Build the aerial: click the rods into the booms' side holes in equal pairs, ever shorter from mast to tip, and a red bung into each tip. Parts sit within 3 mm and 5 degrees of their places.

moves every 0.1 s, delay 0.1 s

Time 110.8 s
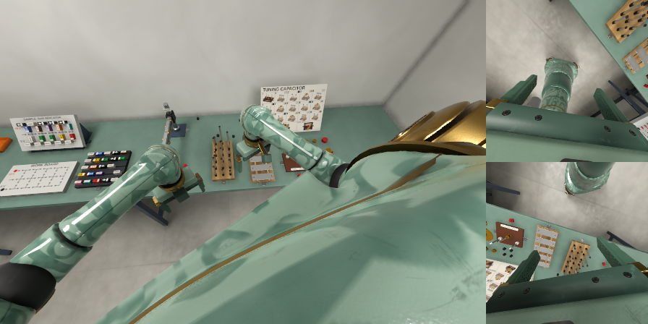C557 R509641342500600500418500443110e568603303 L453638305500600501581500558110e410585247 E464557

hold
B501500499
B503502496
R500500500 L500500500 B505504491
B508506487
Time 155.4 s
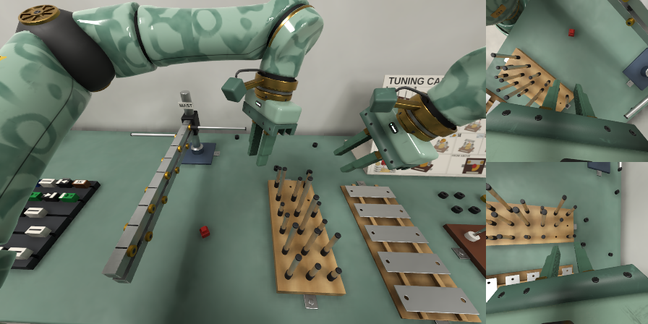C543 R551562320463587532485461591028e619514247 L507561321484598487458505591028e445513318 E517543

R540492456493504485500 L548503478498499512500
R537491457493503487500 L547506481500499507500
R526493468495502491500 L533514489501500503500
R513496482 L518521497
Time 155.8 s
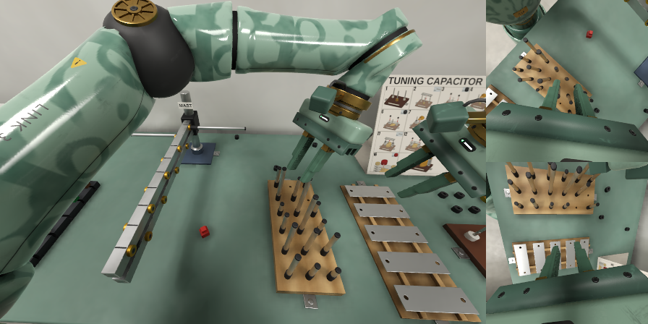C543 R569560300485596525483473595028e623509232 L529564310466592482454500589028e474511309 E517543

R504498493 L508523502
R501499498 L504520502
L502511500
hold
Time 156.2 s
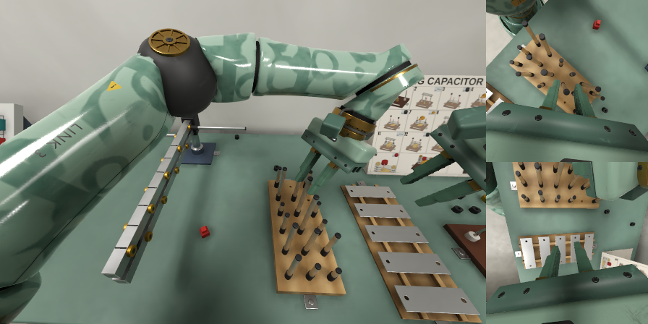C543 R571559297487596523483475595028e625508228 L533572311466592483454500589028e480517308 E517543

L500500500
hold
L500500500500500500472
hold
hold
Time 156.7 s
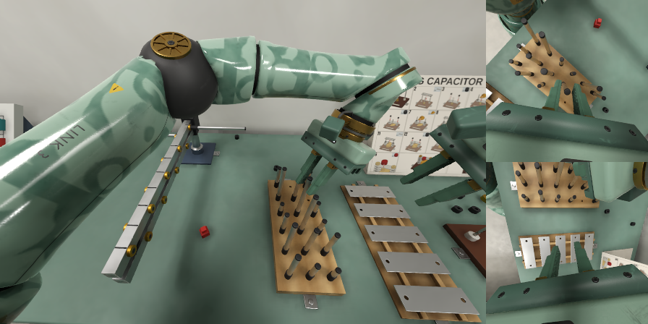C543 R572559297487596523483475595028e625508228 L533573311466592483454499589022e481518308 E517543

hold
L499498499
L499494499
L499487500
L497474500500501498500
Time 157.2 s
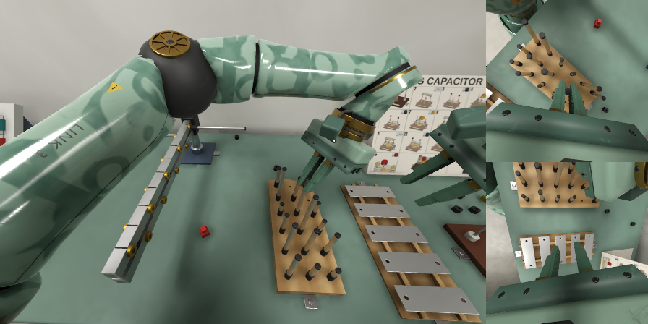C543 R571559297487596523483475595028e625508228 L533572311466592483454500589009e480517308 E517543

R498499499500500499500 L493463501500502495500
R489501501499501496500e491489510 L482464504499504490500
R478504503498502493500 L470472508499506487500
R468506505496503488500 L460481513498506484500
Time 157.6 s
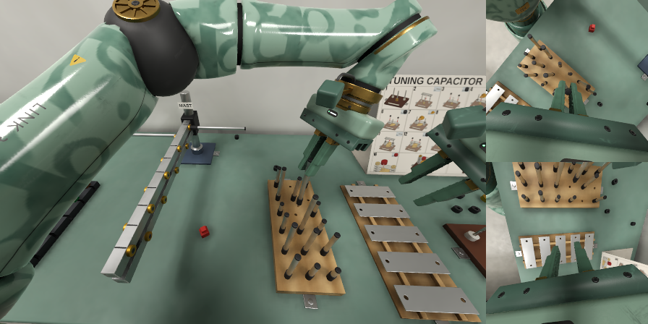C543 R570559297489597523483476595028e623506230 L529559312473595484457503590009e473509309 E517543

R463505505495504484500 L455484516498506483500
R464504503495504482500 L452487517498506482500
R467504502496503481500 L452490517498506482500
R470503502496503480500 L452492518498505482500e429522502
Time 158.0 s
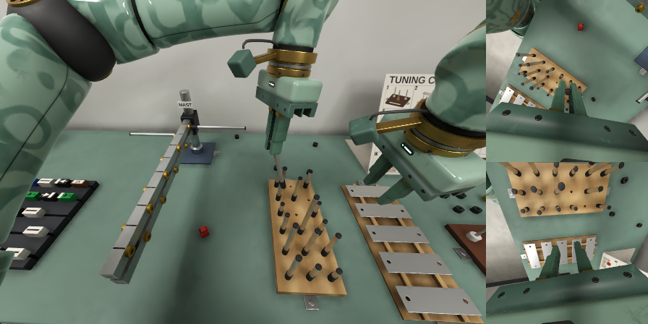C543 R556561299511598516484486598028e607495247 L512551318495599483468514594009e444509316 E517543

R472503502497503480500 L451494518498505482500e433525496
R474503501498502481500 L451496519498504482500e435522488
R476505500498502482500 L451497518498503482500e441520483
R479511499498501485500 L452499518498503482500
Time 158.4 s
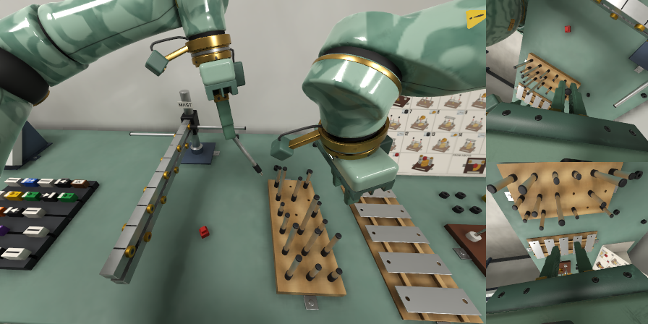C543 R544563300539591510486495599028e581487260 L491549326521596480481524595009e414519315 E517543

R482516499499501489500 L452500519498502482500
R488519499500501494500 L452502519499501482500
R492518498500500498500 L453503518499501482500
R496511498 L453505518500500482500
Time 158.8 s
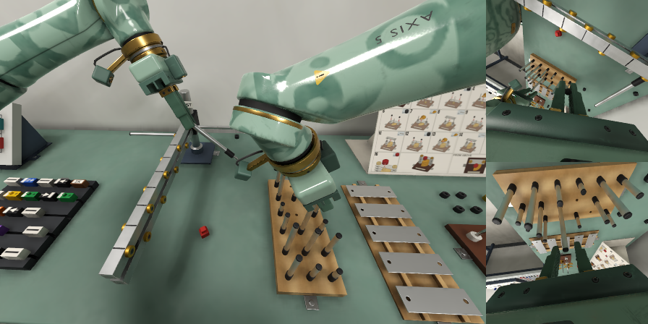C543 R537568300554584507487500599028e564489267 L473549333542588477490530595009e393528305 E517543

R499504499 L453506517500500482500
L452508517500499481500
L453510517501498481500
L453512517501497481500
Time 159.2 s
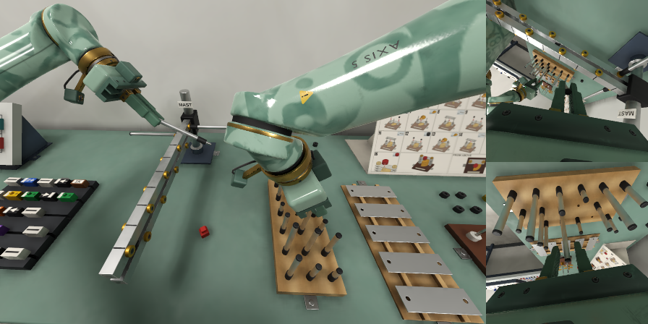C543 R535572299555583507487500599028e563491269 L453551341564573476499532595009e381535294 E517543

L454514517502497482500
L456518516503496482500
L459522515504496483500
L466526513503497487500
